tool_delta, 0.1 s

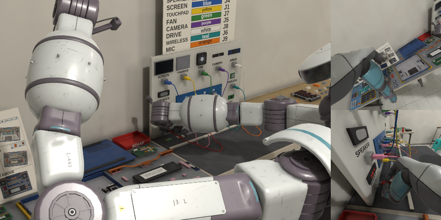R 28 853 1849, -26 81 52, 87 -4 50, 0, tips 24 44 133, 27 70 135, 9 56 78. L -241 405 1096, 0 100 0, 63 0 -78, 119, tips 21 14 152, 30 -130 154, 6 -130 154. Base. Camera 887, 1 38 93, 100 -1 0

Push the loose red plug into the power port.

R499501502500500500500t501507497i501494497m500500500 L500500500 B500500500
